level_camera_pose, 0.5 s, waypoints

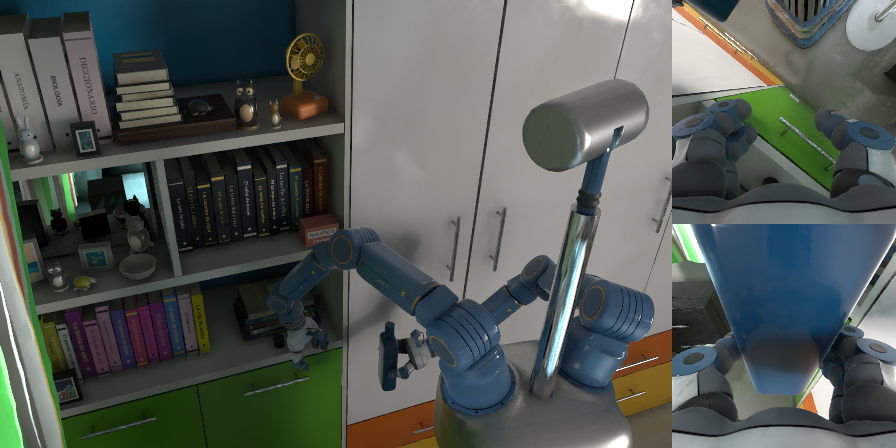R 161 1294 1313, -95 26 -18, -18 0 98, 67, tips 0 -46 116, 15 43 117, -16 43 117. L -69 1248 1295, 34 94 -1, -48 17 -86, 58, tips 0 41 116, 15 -40 118, -15 -40 117. Camera 1315, 0 53 85, 100 0 0
R540824578405526482482500598067t500500500i500500500m500500500 L483812574534594499452517414058t500500500i500500500m500500500

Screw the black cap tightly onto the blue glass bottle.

R540823578405526482482500598052t500526493i501479495m501479495 L470814578504600506434507425058
